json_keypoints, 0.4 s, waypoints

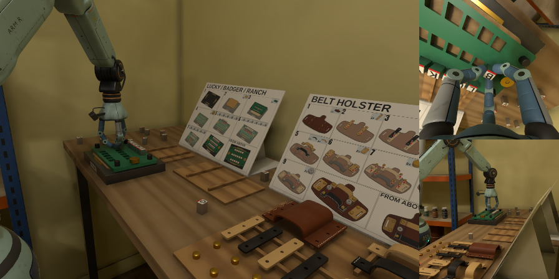R 393 326 62, 1 1 -100, 9 100 1, 16, tips 0 -14 146, 14 8 147, -15 8 146. Base. Camera 1 -541 337, 68 68 -27, 71 -70 3
{"arm": {"points": [391.8, 325.0, 182.0, 390.9, 307.8, 61.9, 394.2, 343.6, 62.1], "thumb": [0.0, -14.0, 145.6], "index": [14.4, 7.6, 146.6], "middle": [-15.4, 8.4, 146.3]}, "base": [0.0, 0.0, 0.000]}

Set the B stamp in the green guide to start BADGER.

{"arm": {"points": [391.7, 324.9, 181.4, 391.0, 308.2, 61.3, 394.2, 343.2, 61.5], "thumb": [0.0, -15.6, 145.6], "index": [15.0, 8.1, 146.6], "middle": [-15.9, 9.0, 146.3]}, "base": [0.1, 0.0, 0.000]}
